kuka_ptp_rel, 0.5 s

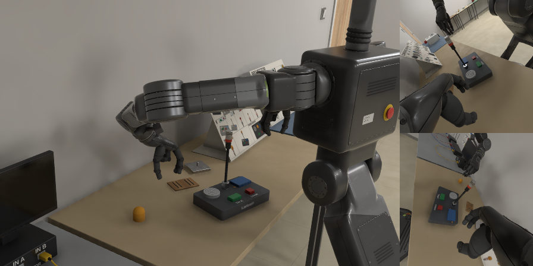R joints 86 56 -104 132 -113 43 -164, 319 -98 224, 0 0 -100, 39 92 0, 40, tips 15 19 124, 24 74 125, 6 74 126, -10 40 66, -21 39 59. L joints 83 68 -108 88 130 -66 -83, 366 341 161, -18 0 -98, -3 100 0, 56, tips 15 -11 124, 23 -82 125, 7 -82 125, -10 -41 66, -21 -39 60. Torso joints 371. Base. Camera -694 1148 799, 70 -62 -35, -65 -76 5

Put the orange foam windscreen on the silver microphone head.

R: PTP_REL {A1 -0.18, A2 0.00, A3 -0.08, A4 -0.06, A5 -0.23, A6 -0.12, A7 0.02}
R: GRIP(40.5)
L: PTP_REL {A1 -12.37, A2 -3.51, A3 3.30, A4 -19.42, A5 8.71, A6 6.65, A7 -19.02}
SET_torso({t1 1.2})
